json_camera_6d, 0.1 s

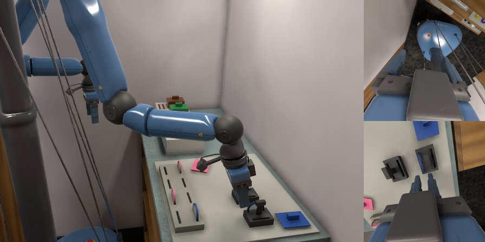R 169 218 881, 24 88 40, 9 40 -91, 20. L -400 -21 1423, -2 92 40, 44 37 -82, 94. Base. Camera 617, 2 -92 -40
{"right": {"position": [0.169, 0.218, 0.881], "rotation": [0.967, -0.253, -0.019, 0.085, 0.395, -0.915], "gripper": 0.020}, "left": {"position": [-0.400, -0.021, 1.423], "rotation": [0.899, -0.155, 0.410, 0.438, 0.365, -0.821], "gripper": 0.094}, "base": [0.000, 0.000, 0.000]}

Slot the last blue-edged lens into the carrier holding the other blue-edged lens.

{"right": {"position": [0.140, 0.214, 0.883], "rotation": [0.950, -0.137, -0.280, -0.211, 0.380, -0.901], "gripper": 0.023}, "left": {"position": [-0.400, -0.021, 1.423], "rotation": [0.899, -0.155, 0.410, 0.438, 0.365, -0.822], "gripper": 0.094}, "base": [0.000, 0.000, 0.000]}
